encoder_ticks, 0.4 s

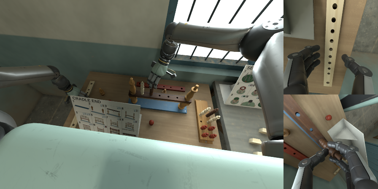R joints 95 11 -113 73 -67 39 4, 505 -6 993, -40 25 -88, -76 44 47, 17, tips 0 -13 143, 23 1 141, 0 21 147, -23 1 142. L joints 77 65 -122 76 -45 6 15, 443 535 787, 0 -4 -100, -1 100 -4, 58, tips 0 39 145, 23 -37 146, 0 -37 147, -23 -36 147. Torso joints 833. Base. Head 8 60. Camera 122 12 1542, 49 7 -87, 14 -99 0
3129,2173,758,2877,1284,2494,2096,17,0,-13,143,23,1,141,0,21,147,-23,1,142,2921,2793,658,2912,1539,2121,2213,58,0,39,145,23,-37,146,0,-37,147,-23,-36,147,833,0,0,2048,2136,2731

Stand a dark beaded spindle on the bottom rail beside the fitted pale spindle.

3130,2172,758,2876,1283,2495,2096,22,0,-16,143,23,3,141,0,24,147,-23,3,142,2921,2793,658,2912,1539,2122,2213,58,0,39,145,23,-37,146,0,-37,147,-23,-37,146,833,0,0,2048,2136,2731
